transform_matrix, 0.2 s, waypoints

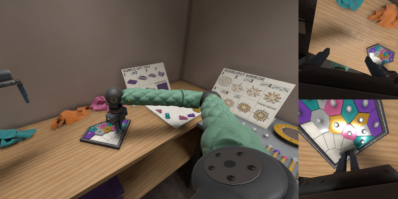R 617 -362 52, 0 0 -100, 17 -99 -1, 11. L 788 -9 295, 0 0 -100, 0 -100 0, 110. Base. Camera 124 -71 551, 59 -64 -49, -74 -68 1
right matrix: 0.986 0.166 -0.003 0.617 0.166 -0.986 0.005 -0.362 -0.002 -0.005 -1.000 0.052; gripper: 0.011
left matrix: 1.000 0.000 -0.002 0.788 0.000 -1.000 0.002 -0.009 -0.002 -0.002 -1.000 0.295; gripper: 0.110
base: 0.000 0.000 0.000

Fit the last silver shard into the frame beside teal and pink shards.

right matrix: 0.986 0.166 -0.003 0.617 0.166 -0.986 0.005 -0.360 -0.002 -0.005 -1.000 0.042; gripper: 0.000
left matrix: 1.000 0.000 -0.003 0.788 0.000 -1.000 0.003 -0.009 -0.003 -0.003 -1.000 0.295
